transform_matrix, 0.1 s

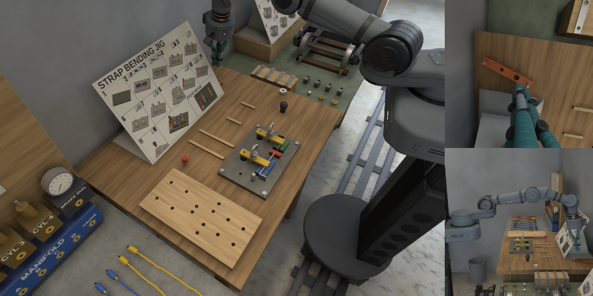R 746 -133 91, 15 -9 -98, -78 -62 -6, 3. Base. Camera 355 756 741, 25 -58 -77, -93 -37 -2
matrix: 0.605 -0.782 0.149 0.746 -0.779 -0.620 -0.090 -0.133 0.163 -0.062 -0.985 0.091; gripper: 0.003
base: 0.000 0.000 0.000

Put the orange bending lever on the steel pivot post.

matrix: 0.688 -0.669 0.281 0.784 -0.681 -0.729 -0.069 -0.150 0.251 -0.144 -0.957 0.082; gripper: 0.007
